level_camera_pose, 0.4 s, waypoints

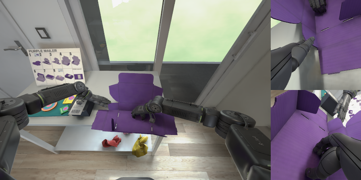R 20 601 341, 0 100 0, -95 0 32, 41, tips 12 12 104, 18 66 105, 4 65 105, -10 66 102, -24 68 92. L -254 591 413, -8 98 -16, -94 -13 -31, 25, tips 46 -87 62, 22 -121 81, 4 -130 85, -15 -122 82, -34 -103 71. Base. Head 0 45. Camera 1416, 0 71 71, 100 0 0
R505650335500600500405500532041t500500500i500500500m500500500r500500500l500500500 L436648353492598484406487469025t500500500i500500500m500500500r500500500l500500500 B500500500 E500500

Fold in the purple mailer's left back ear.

R506653335501600499405502532046t501499500i500501500m499506502 L437648348492598482406487468025i502500501m500499500r500501501
